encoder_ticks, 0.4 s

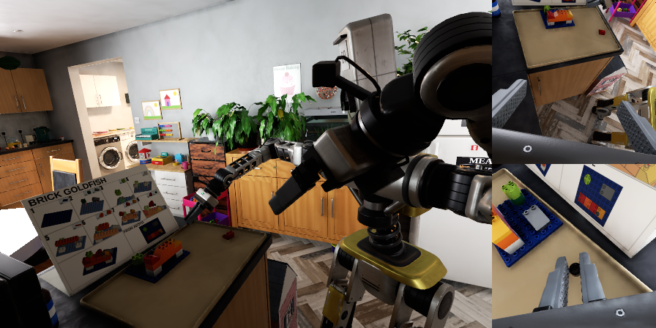R joints 94 103 -109 113 -115 27 23, 440 -488 978, 78 -1 -63, -1 -100 0, 15. L joints 102 48 -60 79 -51 96 -38, 457 171 1283, 1 -74 -68, -100 -5 3, 110. Torso joints 436. Base. Camera 703 417 1413, -49 -84 -25, -85 52 -7
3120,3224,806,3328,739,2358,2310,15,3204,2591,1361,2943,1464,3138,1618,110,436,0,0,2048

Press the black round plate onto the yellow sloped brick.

3165,3097,831,3408,501,2567,2698,0,3204,2591,1361,2942,1464,3138,1618,110,436,0,0,2048
